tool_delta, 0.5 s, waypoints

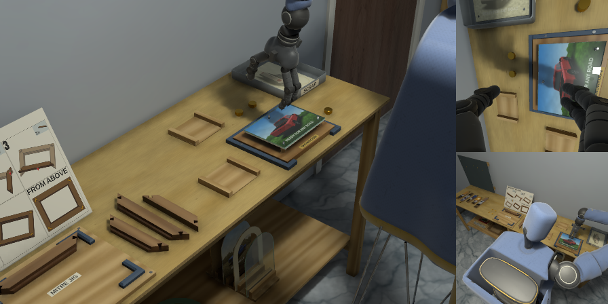R 126 1112 1975, -23 96 16, 70 28 -66, 119, tips 0 -73 177, 15 67 178, -15 69 178. Base. Camera 1253, 0 56 83, 100 0 0

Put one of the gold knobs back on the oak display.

R499409566476506510464t500515500i500477500m500478500 B500500500
